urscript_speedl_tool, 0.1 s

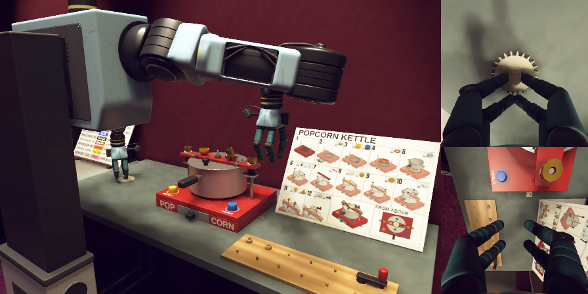R 139 250 883, 0 100 -1, 58 1 81, 30, tips 19 -23 131, 19 22 131, -19 23 131, -19 -23 131. L -432 455 1305, 0 100 0, 41 0 -91, 16, tips 18 16 130, 19 -16 130, -19 -6 126, -19 6 126. Base. Camera 1301, 0 25 97, 100 1 0

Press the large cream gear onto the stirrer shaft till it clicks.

speedl(in_tool([0.000, 0.000, 0.000, 0.00, 0.00, 0.00]), a=5) # right
rq_move(187) # right
set_thumb([0.000, 0.000, 0.000]) # right
set_index([0.000, 0.000, 0.000]) # right
set_middle([0.000, 0.000, 0.000]) # right
set_ring([0.000, 0.000, 0.000]) # right
speedl(in_tool([0.021, 0.036, -0.110, 0.00, 0.00, 0.00]), a=5) # left
rq_move(253) # left
set_thumb([0.000, 0.000, 0.000]) # left
set_index([0.000, 0.000, 0.000]) # left
set_middle([0.000, 0.000, 0.000]) # left
set_ring([0.000, 0.000, 0.000]) # left
set_base([0.000, 0.000, 0.00])
